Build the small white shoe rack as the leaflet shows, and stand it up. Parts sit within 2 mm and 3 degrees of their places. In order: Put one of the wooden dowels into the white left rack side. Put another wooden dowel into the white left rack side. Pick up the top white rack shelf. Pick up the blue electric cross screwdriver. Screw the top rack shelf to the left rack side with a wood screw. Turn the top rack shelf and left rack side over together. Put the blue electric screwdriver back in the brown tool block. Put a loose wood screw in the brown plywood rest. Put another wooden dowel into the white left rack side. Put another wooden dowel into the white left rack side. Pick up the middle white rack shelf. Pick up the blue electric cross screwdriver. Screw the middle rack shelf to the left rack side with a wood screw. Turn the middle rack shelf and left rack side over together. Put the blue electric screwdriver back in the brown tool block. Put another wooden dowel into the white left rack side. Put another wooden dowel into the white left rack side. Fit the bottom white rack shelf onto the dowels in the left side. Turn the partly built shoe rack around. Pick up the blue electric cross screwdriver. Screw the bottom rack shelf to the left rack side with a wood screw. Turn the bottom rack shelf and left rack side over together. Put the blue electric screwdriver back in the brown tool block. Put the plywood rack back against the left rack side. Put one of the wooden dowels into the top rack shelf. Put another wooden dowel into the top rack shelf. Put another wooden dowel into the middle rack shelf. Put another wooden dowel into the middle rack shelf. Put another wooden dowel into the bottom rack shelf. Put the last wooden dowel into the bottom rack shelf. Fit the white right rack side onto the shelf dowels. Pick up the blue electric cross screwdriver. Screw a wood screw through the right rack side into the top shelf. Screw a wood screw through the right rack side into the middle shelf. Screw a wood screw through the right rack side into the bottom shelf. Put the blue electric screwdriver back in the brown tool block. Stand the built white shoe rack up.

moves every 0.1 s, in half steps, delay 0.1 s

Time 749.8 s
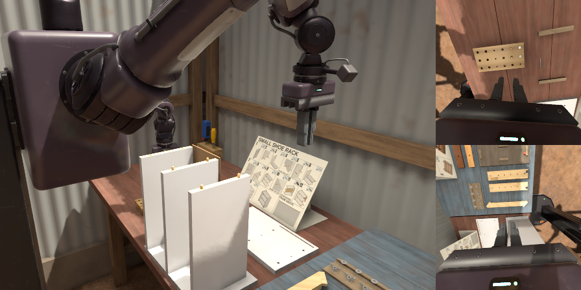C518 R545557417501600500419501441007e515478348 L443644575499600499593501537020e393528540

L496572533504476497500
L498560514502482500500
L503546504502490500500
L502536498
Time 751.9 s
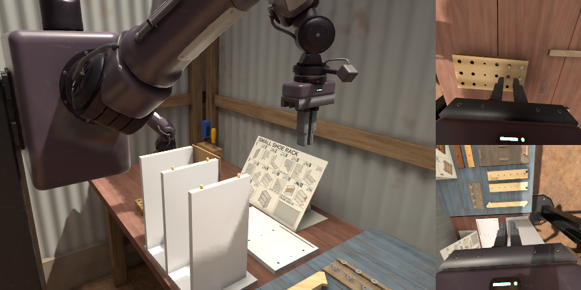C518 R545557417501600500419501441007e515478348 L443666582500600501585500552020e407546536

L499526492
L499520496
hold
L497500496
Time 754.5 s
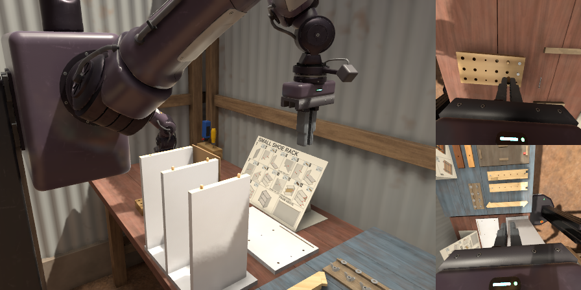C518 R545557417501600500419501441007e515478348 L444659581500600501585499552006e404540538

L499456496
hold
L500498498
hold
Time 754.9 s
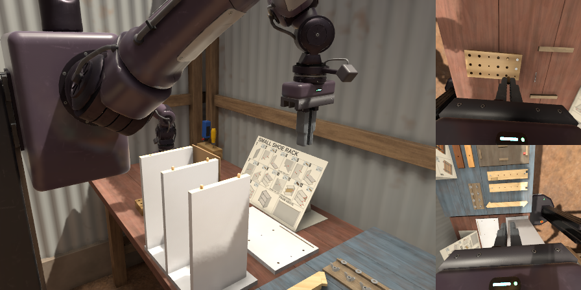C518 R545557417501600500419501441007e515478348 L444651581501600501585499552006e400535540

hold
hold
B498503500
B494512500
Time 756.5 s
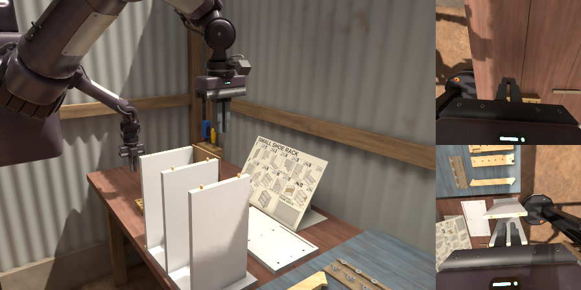C518 R501556439501600500419501441007e472479370 L401651603501600501585499552006e357535562

hold
hold
hold
hold
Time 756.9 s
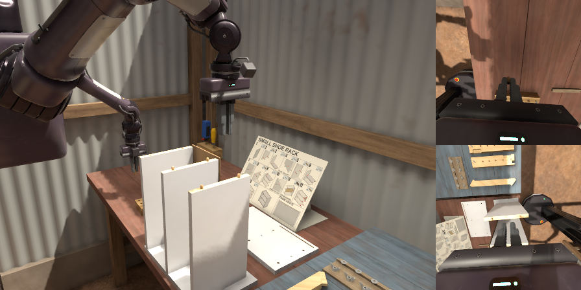C518 R503557438501600500419501441007e472478370 L403651603500600501585499552006e357535562

hold
hold
hold
L502458486500510500500
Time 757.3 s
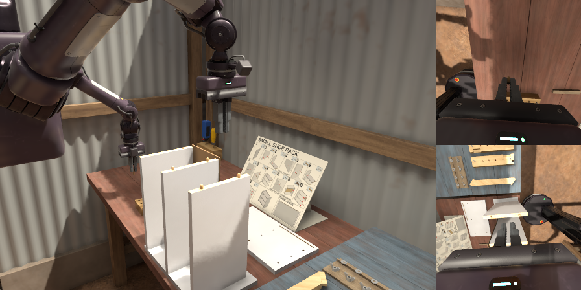C518 R502557439501600500419501441007e472478370 L401651603501600501585499552006e357535562

L502418473500522502500
L503396451500528502500
L507392430500532500500
L511394420500534500500
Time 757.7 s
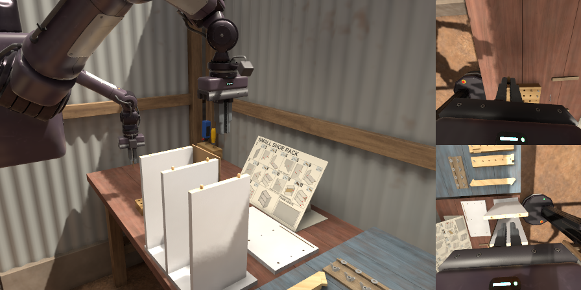C518 R502557439501600500419501441007e472478370 L402637597500600501591499540006e349527562

L513398415498534502500
L514398413498534502500e473466494
L514398413498534502500
L512398414498532502500
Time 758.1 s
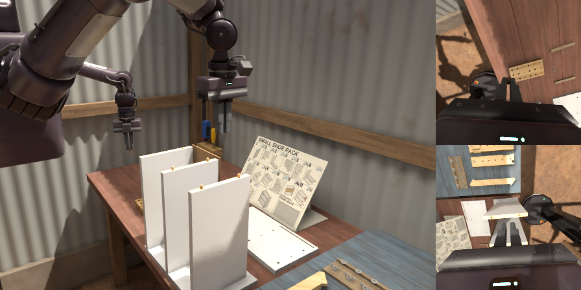C518 R502557439501600500419501441007e472478370 L405614580501600502599499516006e338519561

L512398414498532500500e497468496
L513404417498532500500e507448495
L511408420500530502500e517430492
L511406420500530502500e518420485
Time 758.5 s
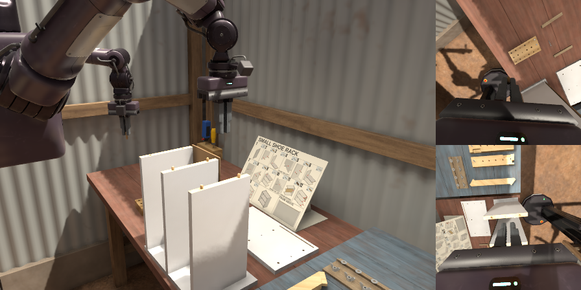C518 R502557439501600500419501441007e472478370 L408593562501600501600499491006e335512559

L511402416498532502500e519414479
L510400412498532502500e520414473
L512402410498534500500e524418468
L515412401498534500500e528422466
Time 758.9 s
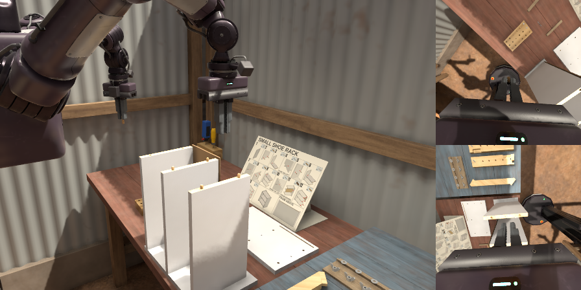C518 R502557439501600500419501441007e472478370 L411572544501600502595500468006e338495555

L515428391498534502500e536428465
L518450378498534502500e546440467
L521470372498532500500e556450470
L520486368498532500500e566454469
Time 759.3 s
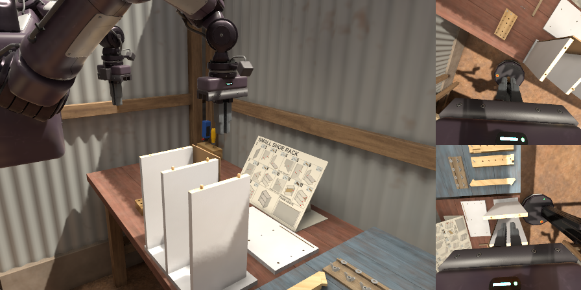C518 R502557439501600500419501441007e472478370 L415556518501600502582501443006e348477546

L520496366498534500500e576460465
L518506368498534500500e590472467
L516514371496534501500
L511514408496524501500
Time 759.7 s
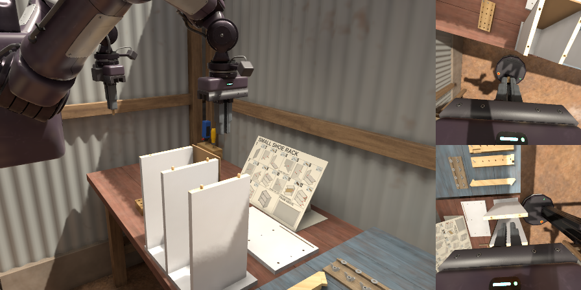C518 R502557438501600500419501441007e472478370 L419555493501600502567501426006e361471540

L504506457
L497500490498504500500
hold
hold
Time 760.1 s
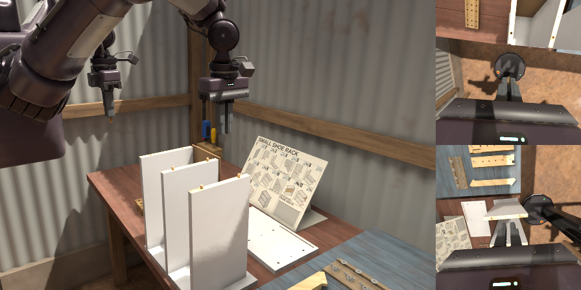C518 R503557438501600500419501441007e472478370 L421557481500600501559501419006e370469536

L498500498
hold
hold
L498500500
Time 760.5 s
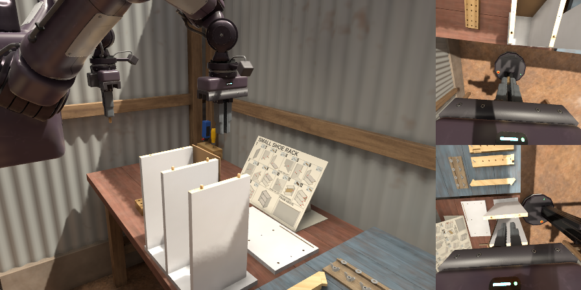C518 R502557438501600500419501441007e472478370 L421557481500600501558501419006e370469536

hold
L496500501
hold
hold
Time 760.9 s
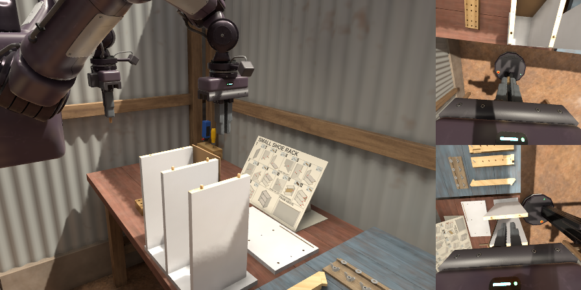C518 R502557438501600500419501441007e472478370 L421557481500600501558501419006e371469536

L523520517
L547542536500498498500
L563554548
L568558551e544522500
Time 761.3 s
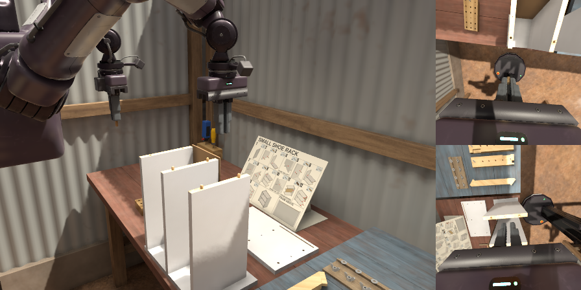C518 R502557438501600500419501441007e472478370 L428563486501600501559500419006e377472537

L563554548e542520498
L552546541e538522499
L539536531500500498500
L528528524
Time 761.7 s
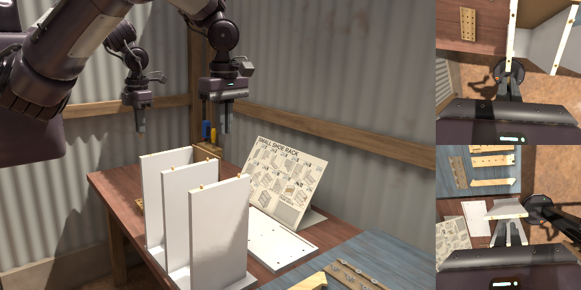C518 R503557438501600500419501441007e472478370 L442575496500600500559500419006e385477537

L516524514
L505524505
L498524502
R496498501 L496520501
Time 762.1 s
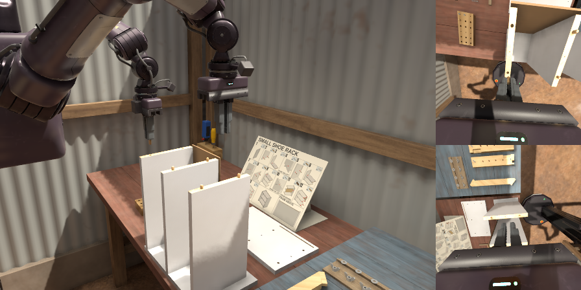C518 R502557438501600500419501441007e472478370 L445580498501600500559500419006e388479537

L496512499
hold
hold
L496498501
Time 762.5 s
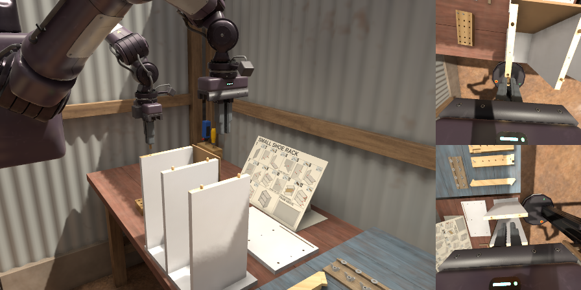C518 R502557438501600500419501441007e472478370 L445583498501600500559500419006e389480537

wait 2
L496498503
L494498503
L494498503
hold
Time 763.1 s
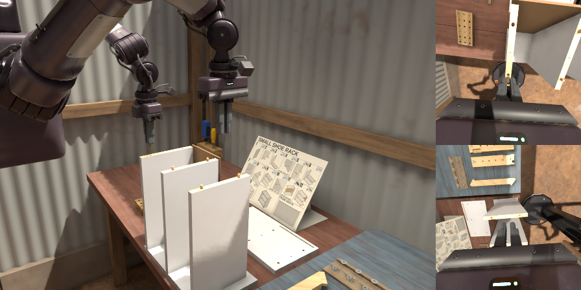C518 R502557438501600500419501441007e472478370 L445583499501600500559500419006e388480538

hold
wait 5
L496500501
L496508499
L496518499
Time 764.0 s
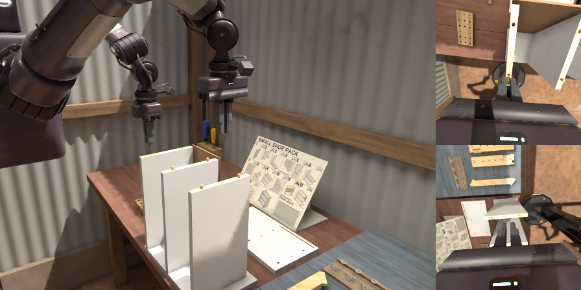C518 R502557438501600500419501441007e472478370 L445583499501600500559500419006e388481538

L498522498
L498520500
L496516501
L496514501
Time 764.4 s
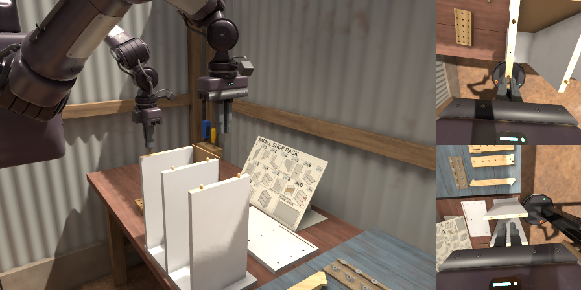C518 R502557438501600500419501441007e472478370 L445587499501600500559500419006e390483538

L496510501
hold
hold
hold
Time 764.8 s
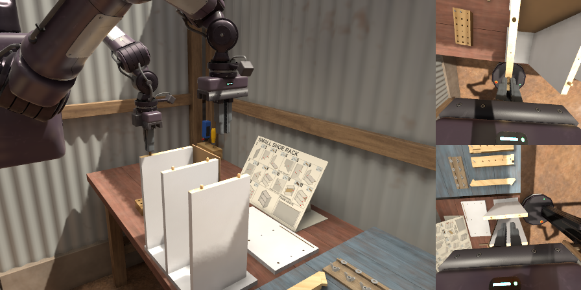C518 R502557438501600500419501441007e472478370 L445589499501600500559500419006e391484538

L496508501
L494518499e512506496
L496524499
L496522499
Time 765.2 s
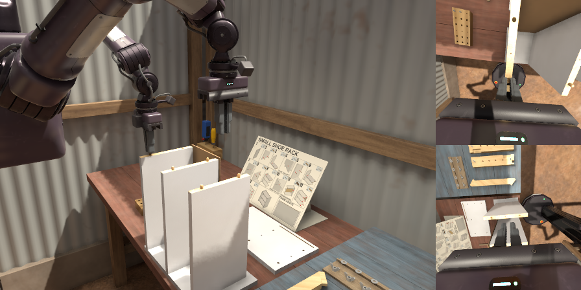C518 R502557438501600500419501441007e472478370 L445591499502600501559500419006e392484538

L494518501
hold
hold
L496502503
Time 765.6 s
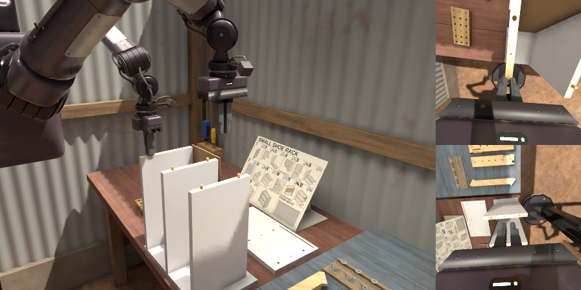C518 R502557438501600500419501441007e472478370 L445592498501600500559500419006e393485538

L496496501500500500510
L496494501
hold
L496494501500500500500
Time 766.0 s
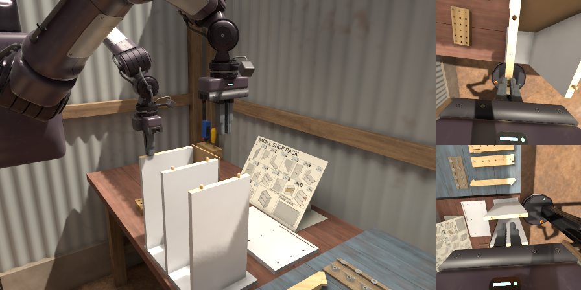C518 R502557439501600500419501441007e472478370 L445592499501600500559500419015e392484538

L496494501
L498478500
L498462500
L498470500
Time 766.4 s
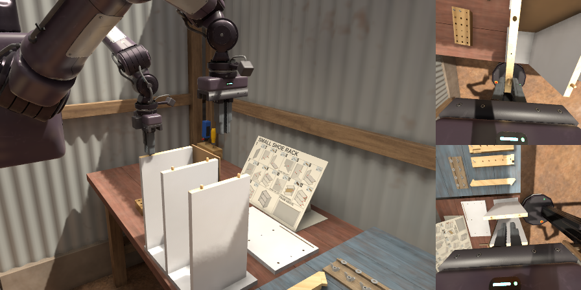C518 R502557438501600500419501441007e472478370 L445589499501600500559500419016e390482538

hold
L496498501
L496500501500500500484
hold
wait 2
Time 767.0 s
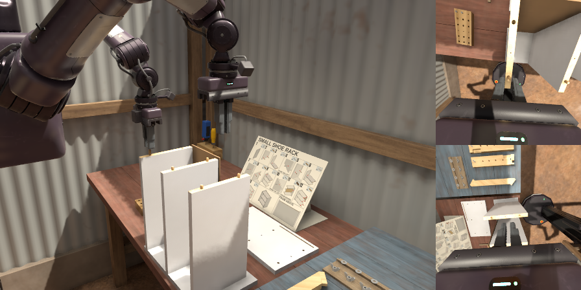C518 R502557438501600500419501441007e472478370 L445586499501600500559500419016e390482538

hold
hold
L498500500
L498508500
